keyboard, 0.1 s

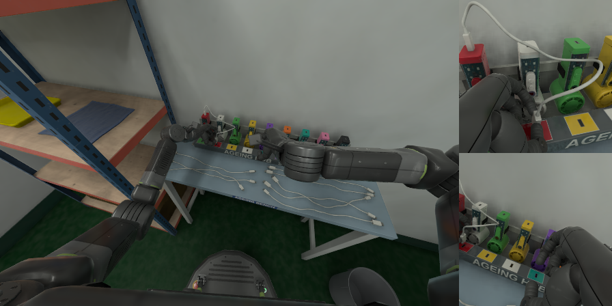R 103 390 353, -30 90 32, 26 -24 93, 14, tips 18 27 107, 18 67 108, 6 44 74, -10 40 66, -21 39 60. L -61 520 526, 64 77 -2, -18 12 -98, 4, tips 17 -34 106, 20 -59 108, 6 -45 62, -10 -43 56, -22 -41 51. Base. Camera 579, 0 76 65, 100 0 0

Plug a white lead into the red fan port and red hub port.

L> f4 w1 k1 e1 x4
